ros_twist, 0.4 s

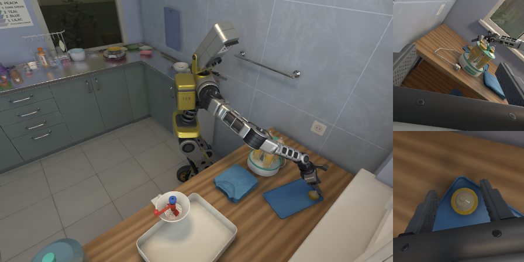R 567 -580 92, 58 -33 -75, -50 -87 0, 58. L 251 307 305, 62 -78 -7, -70 -60 40, 110. Base. Camera -206 -1149 988, 15 77 -62, 99 -16 3

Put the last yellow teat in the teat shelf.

right_twist: {linear: {x: 0.000, y: -0.001, z: -0.113}, angular: {x: -0.01, y: -0.03, z: 0.00}}
right_gripper: {position: 0.058}
left_twist: {linear: {x: 0.000, y: 0.000, z: 0.000}, angular: {x: 0.00, y: 0.00, z: 0.00}}
left_gripper: {position: 0.110}
cmd_vel: {linear: {x: 0.000, y: 0.000}, angular: {z: 0.000}}
